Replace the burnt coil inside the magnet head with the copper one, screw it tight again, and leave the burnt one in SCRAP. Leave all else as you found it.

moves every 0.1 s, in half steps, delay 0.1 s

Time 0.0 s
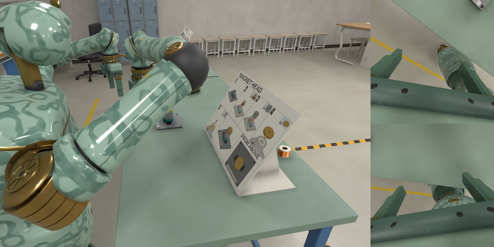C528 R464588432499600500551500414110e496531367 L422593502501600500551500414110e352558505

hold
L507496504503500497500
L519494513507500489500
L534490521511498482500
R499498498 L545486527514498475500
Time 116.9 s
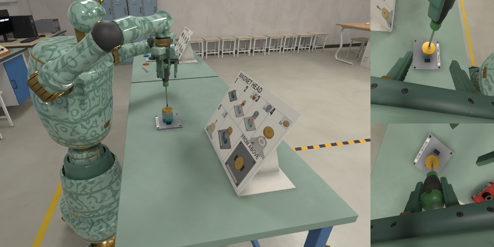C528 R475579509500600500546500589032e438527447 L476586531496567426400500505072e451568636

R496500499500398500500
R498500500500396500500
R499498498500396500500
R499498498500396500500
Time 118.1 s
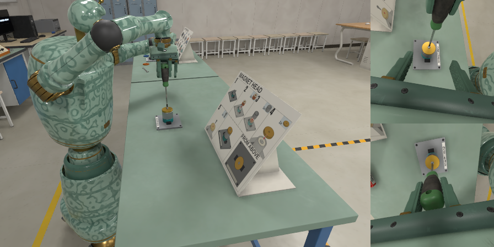C528 R476579508500600501405500470032e438527446 L476586531496567426400500505072e451568636

R498498501498396500500
R502498500500404502500
R502504500500442502500
R498512500500480500500
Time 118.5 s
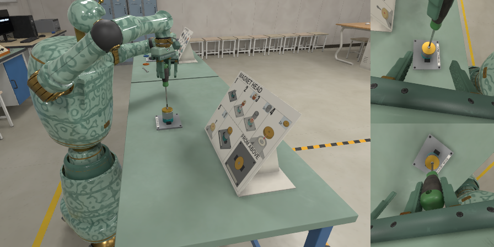C528 R476579509500600500448500415032e438527447 L476586531496567426400500505072e451568636

hold
R498502500
hold
hold
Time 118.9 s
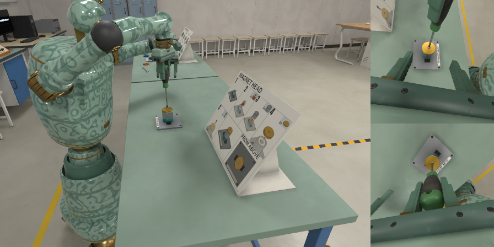C528 R476580509500600500451500413032e438528446 L476586531496567426400500505072e451568636

R498502500500544500500
R498502500500588500500
R498502500500602500500
R498502500500604500500
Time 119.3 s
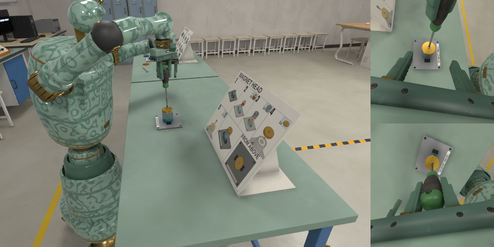C528 R476580509500600500420500440032e438528446 L476586531496567426400500505072e451568636

R498504500500604500500
R498504501500606500500
R498504501500606500500
R500504502500604500500
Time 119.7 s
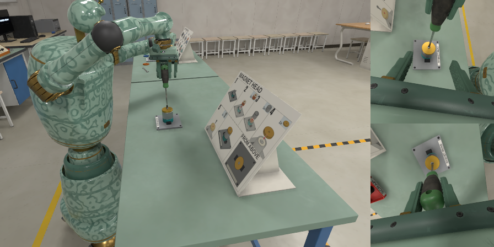C528 R475580509500600500401500514032e438528447 L476586531496567426400500505072e451568636

R500504502500604500500
R498504501500606498500
R498504501500606498500
R498504500502604499500
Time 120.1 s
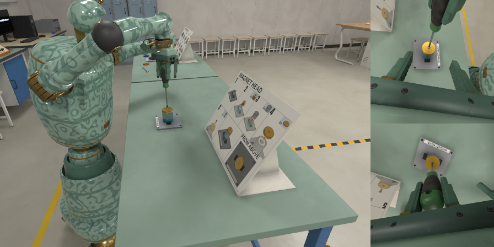C528 R475580509500600499439500580032e438528447 L476586531496567426400500505072e451568636

R498504500502606499500
R501504502500606500500
R500504502500604500500
R501504502500604500500
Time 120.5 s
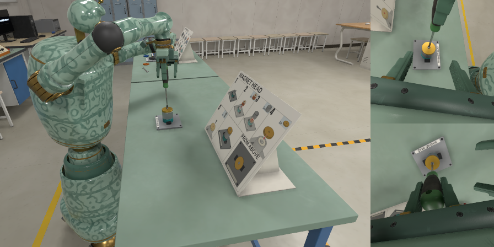C528 R475580509500600500514500599032e439528447 L476586531496567426400500505072e451568636

R498504500502604499500
R500504502500606498500
R501504502500606500500
R501504502500604500500
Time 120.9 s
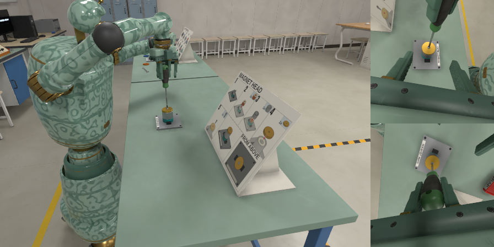C528 R475580509500600500580500560032e439529447 L476586531496567426400500505072e451568636

R500504498502604499500
R500504498502604499500
R502504500500606500500
R500502500500598500500
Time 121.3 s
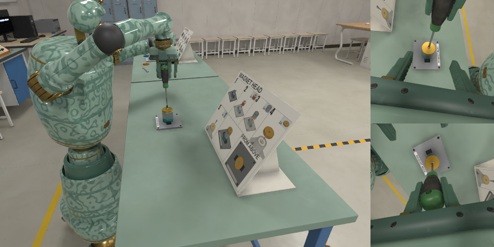C528 R475580509500600500599500487032e439529446 L476586531496567426400500505072e451568636

R500496500500562500500
R500490500500516500500
R500490500500460500500
R498496501500416500500
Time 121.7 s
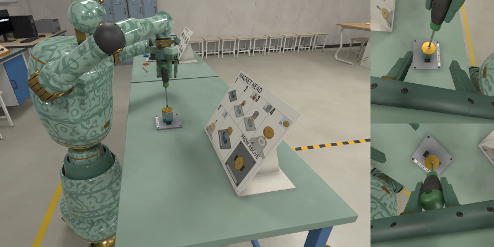C528 R476579509500600500590500457032e439529447 L476586531496567426400500505072e451568636

R498498500500400500500
R498498500500398500500
R496498499500398500500
R496498499500398500500
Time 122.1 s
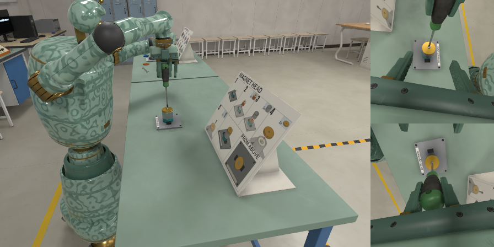C528 R476579509500600500595500530032e439529447 L476586531496567426400500505072e451568636

R498498500500398500500
R498498500500398500500
R498498500500396500500
R500498498500396500500
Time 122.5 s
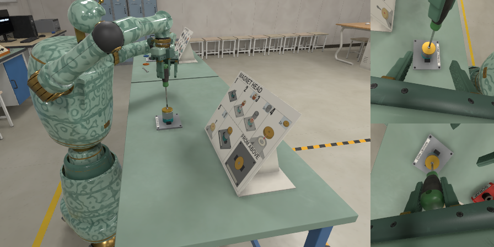C528 R475579509500600500546500589032e438528447 L476586531496567426400500505072e451568636

R500500498500398500500
R498500500500398500500
R498498500500396500500
R498498500500396500500
